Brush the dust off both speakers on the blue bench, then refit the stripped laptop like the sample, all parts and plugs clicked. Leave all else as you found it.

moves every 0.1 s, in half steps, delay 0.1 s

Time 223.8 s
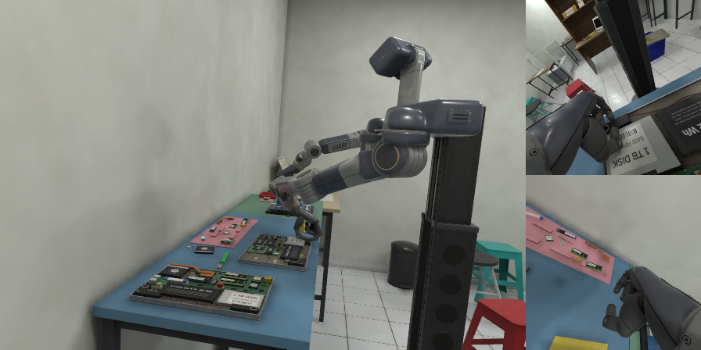C506 R527567642500600499407500538012t518528606i517566608m506543574r490541566l479539560e627494642 L549601577504598483401506515005t517468606i518439608m506455564r490458557l478458552e540540522

hold
Lt500499499i500503499
Lt500500501i500501500
Lt500502500i500499500
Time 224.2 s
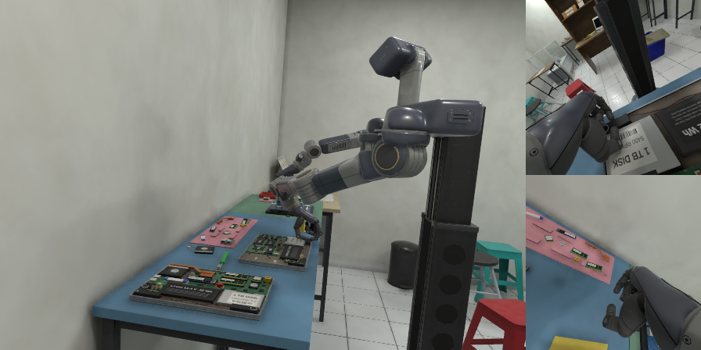C506 R527567642500600499407500538012t518528606i517566608m506543574r490541566l479539560e627494642 L549601577504598483401506515006t517468606i518439608m506455564r490458557l478458552e540541522

Lt500503501i500497500
Lt500504501i500496500
Lt500503500
Lt500503500
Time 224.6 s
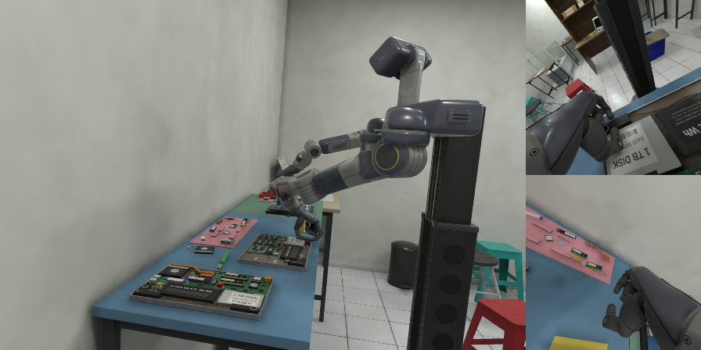C506 R527567642500600499407500538012t518528606i517566608m506543574r490541566l479539560e627494642 L550601578504598483401506515009t518469606i518436608m506455564r490458557l478458552e540541522

Lt500503500
L501490497
L501472497t500503501
L501458497t500500501m500501503r500500502l500500502e487484496
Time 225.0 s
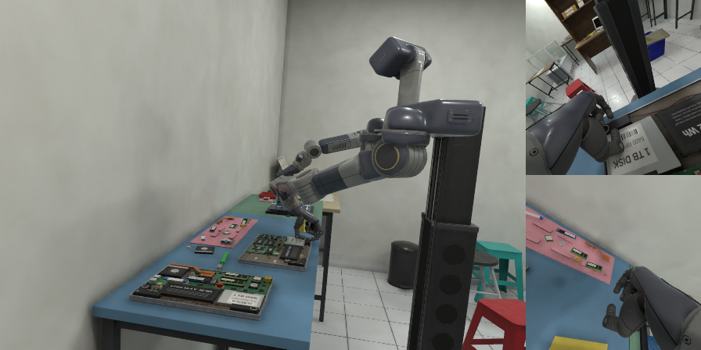C506 R527567642500600499407500538012t518528606i517566608m506543574r490541566l479539560e627494642 L549600578504598483401506515012t518472606i518435608m506455564r490458557l478458552e540541522

L503456496m500501506r500500503l500500503e485482496
L503466496t500498500m500500506r500500504l501502505
L503482496t500499500m500500506r500502506l500501503
Lm500500504r500502504
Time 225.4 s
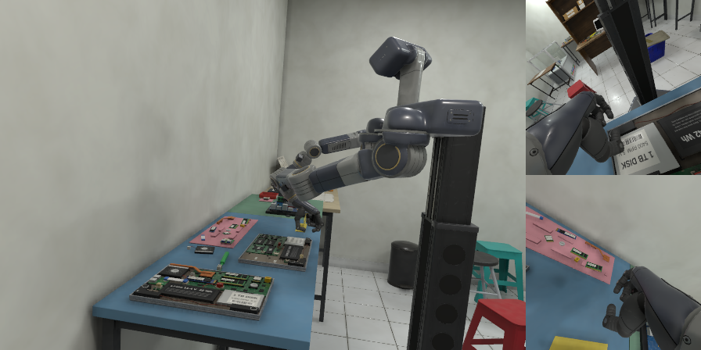C506 R527567642500600499407500538012t518528606i517566608m506543574r490541566l479539560e627494642 L549592577504598483401506515011t518472606i518435608m506456570r490458561l478460556e536538520

Lr500502503l500500502
L501498497m500500502r500500502
Lm500500501
Lr500500501l501501501
L497498477502502499500t500499500i500502499
L490498440506508499500t500496499i500505498m500500498r500500498l501500499
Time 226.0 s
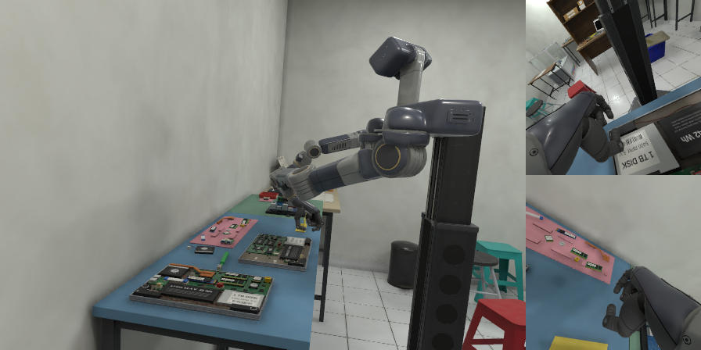C506 R527567642500600499407500538012t518528606i517566608m506543574r490541566l479539560e627494642 L549592578504598483401506515010t518471606i518435608m506456574r490460566l478460559e536538520

L480496407509512500500t500499499i500502499m500501500r500500499l500501500e443538405
L476494387510514502500t500497499i500503499m500500499r500500499l500500499e434518388
L475494376510516502500t500500501i500499501m500500501r500500501l500500501e432492380
L474494374509518500500e437466380
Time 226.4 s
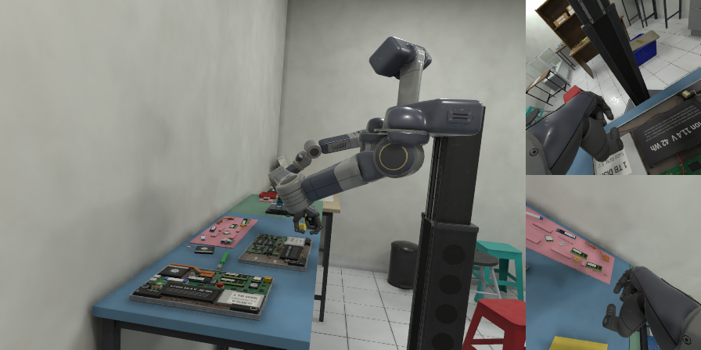C506 R527567642500600499407500538012t518528606i517566608m506543574r490541566l479539560e627494642 L545591560502599489403504523006t518469605i518438607m506457573r490460565l479461559e525544501

L475494376509518500500e448452383
L476496382509516500500t500501500e463452387
L481496404506512499500e478460412
L488498441502508499500e490476449
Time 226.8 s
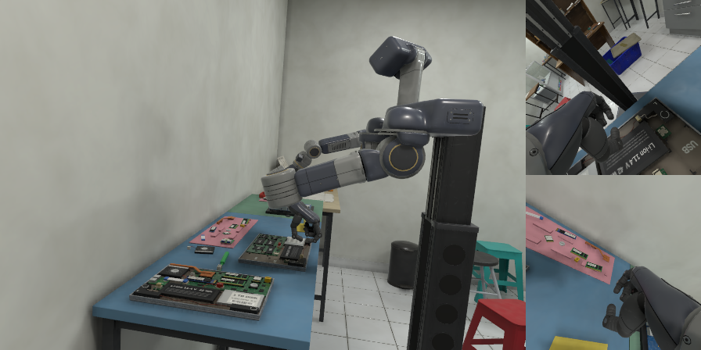C506 R527567642500600499407500538012t518528606i517566608m506543574r490541566l479539560e628494642 L540590531500600497407501537007t518469607i518437608m506457574r490460566l479461559e513534469

L495498473500504500500
L497498490
hold
hold
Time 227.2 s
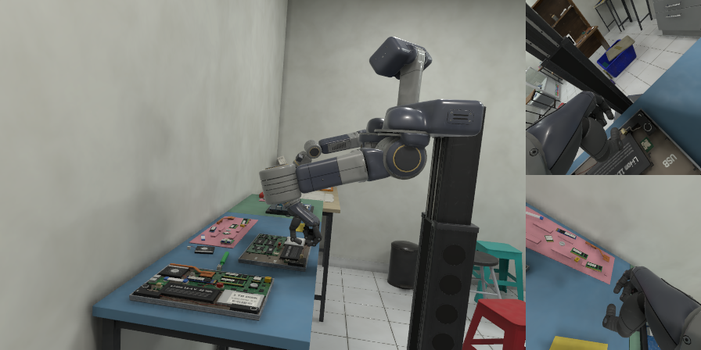C506 R527567642500600499407500538012t518528606i517566608m506543574r490541566l479539560e628494642 L539590526500600498408500539007t518469606i518437608m506457574r490460566l479461559e513533466

hold
hold
hold
L502500499
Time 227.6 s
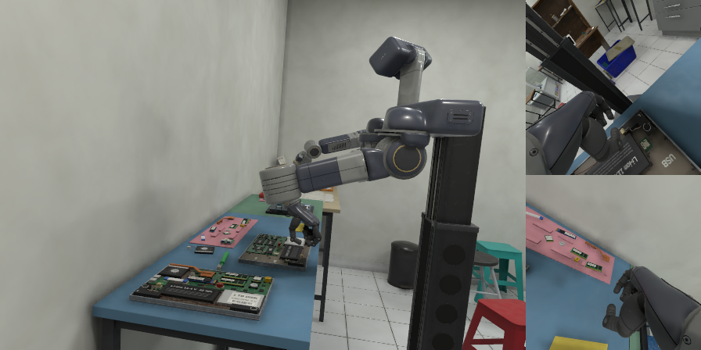C506 R527567642500600499407500538012t518528606i517566608m506543574r490541566l479539560e628494642 L539590526500600498408501539007t518469606i518437608m506457574r490460566l479461559e513533466

hold
L502500499
hold
hold
L496512502501480502500
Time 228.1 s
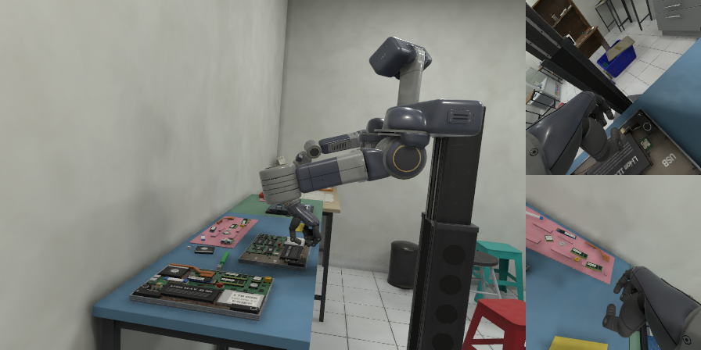C506 R527567642500600499407500538012t518528606i517566608m506543574r490541566l479539560e628494642 L539590526500600498408501539007t518469606i518437608m506457574r490460566l479461559e513533466

L493524504501462502500
L495532503500468500500
L498536501500484500500e506516490
L500528500e504508498
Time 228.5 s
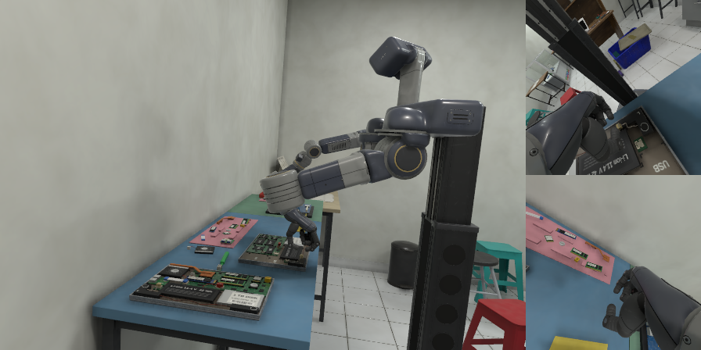C506 R527567642500600499407500538012t518528606i517566608m506543574r490541566l479539560e628494642 L537596527500600498402500520007t518469606i518437608m506457574r490460566l479461559e514537462

L502516499e502504499
hold
L501500497
hold
